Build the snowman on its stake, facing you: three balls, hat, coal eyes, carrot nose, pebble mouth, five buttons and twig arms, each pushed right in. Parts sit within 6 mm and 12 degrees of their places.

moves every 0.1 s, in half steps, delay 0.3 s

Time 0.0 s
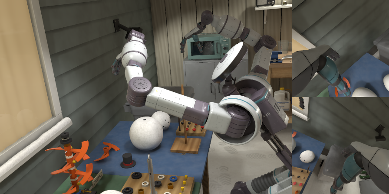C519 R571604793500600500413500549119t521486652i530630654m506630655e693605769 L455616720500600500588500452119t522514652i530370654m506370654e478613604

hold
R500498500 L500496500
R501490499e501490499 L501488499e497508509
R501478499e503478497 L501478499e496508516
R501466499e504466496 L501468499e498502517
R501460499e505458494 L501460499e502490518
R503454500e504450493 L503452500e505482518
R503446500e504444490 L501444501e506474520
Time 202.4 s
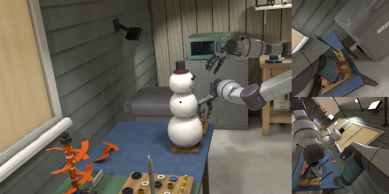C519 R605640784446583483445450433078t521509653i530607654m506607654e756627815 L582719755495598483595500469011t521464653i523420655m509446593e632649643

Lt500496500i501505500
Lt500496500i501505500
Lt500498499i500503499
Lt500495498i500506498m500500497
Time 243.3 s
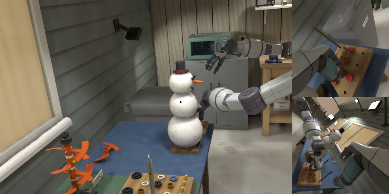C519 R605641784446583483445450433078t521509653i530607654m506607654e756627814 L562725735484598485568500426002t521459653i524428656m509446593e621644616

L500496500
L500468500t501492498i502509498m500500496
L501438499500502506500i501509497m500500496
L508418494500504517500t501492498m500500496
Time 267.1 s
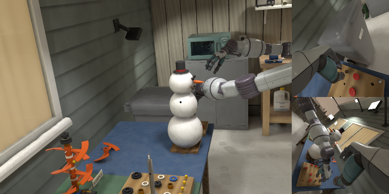C519 R605641784446583483445450433078t521509653i530607654m506607654e756627815 L557717762481597488554501416009t521463653i524421655m508446593e624633644

L500534500
L499520499
hold
hold
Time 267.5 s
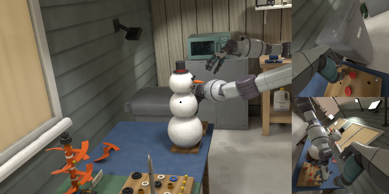C519 R605641784446583483445450433078t521509653i530607654m506607654e756627815 L558723762481597488553500415009t521463653i524421655m508446593e626636647

Lt501499500i500501500
Lt500496500i500504500
hold
Lt500496500i500505500
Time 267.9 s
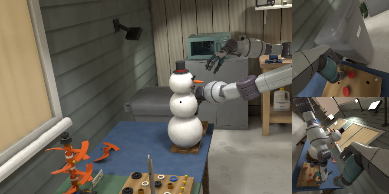C519 R605641784446583483445450433078t521509653i530607654m506607654e756627815 L558725762481597488553500415009t521463653i524421655m508446593e627637647

Lt500497500i500505500
Lt500497500i500505500
Lt500499500i500503500
Lt500498499i500503499
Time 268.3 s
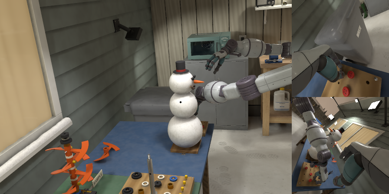C519 R605641784446583483445450433078t521509653i530607654m506607654e756627815 L558725762481597488553500415002t521458653i524426655m508446593e627637647

Lt501494498i501506497m500500497
Lt501491498i501509497m500501496
L500494500t501492498
L500466500t501492498i501508498m500500496
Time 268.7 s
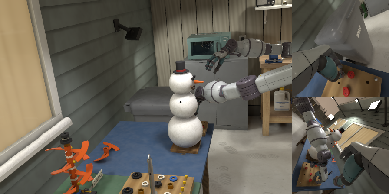C519 R605641784446583483445450433078t521509653i530607654m506607654e756627815 L558725762481597488553500415001t521458653i524427655m508446592e627637647

L503436497502498504500m500500496
L512414490509494514500m500500496
L528416477519490524500m500500496
L547426459523488528500e467506384
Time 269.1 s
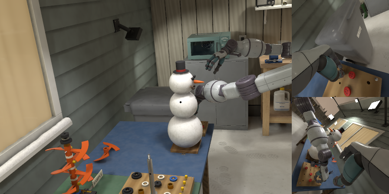C519 R605641784446583483445450433078t521509653i530607654m506607654e756627815 L558719762480597488553501415000t521457653i524428655m508446587e624634644

L561434447524488530500m500500496e478520383
L571438443524488530500e493532391
L573444443524488530500m500500497e503544404
L571440443525486532500m500499498e510544416
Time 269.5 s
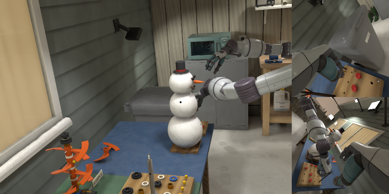C519 R605641783446583483445450433078t521509653i530607654m506607654e756627814 L565703755463593500557523421000t521457653i524428655m509446583e618634623

L568442440525486532500e516542427
L560442439522486532500e518538434
L552442436522486532500e517534442
L541446434522486532500e517532444
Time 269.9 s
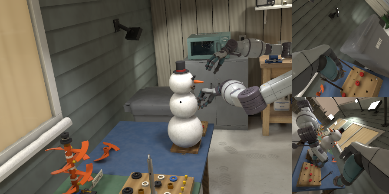C519 R605641784446583483445450433078t521509653i530607654m506607654e756627815 L579690744444582511556548433000t521457653i524428655m509445580e619643605

L532444431522486532500e517528444
L519440430522486532500e517520447
L512442426524486533500e516516449
L501442424524486533500e513510449
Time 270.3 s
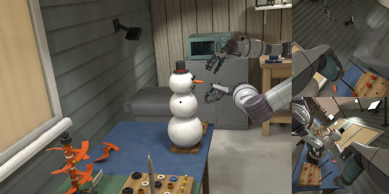C519 R605641784446583483445450433078t521509653i530607654m506607654e756627815 L586677731427566518549569447000t521457653i524428655m509445579e622648593

L494444422524486533500e511508447
L486440421524486533500e511504450
L484440421524484533500e511500453
L484440421522484532500e510498457
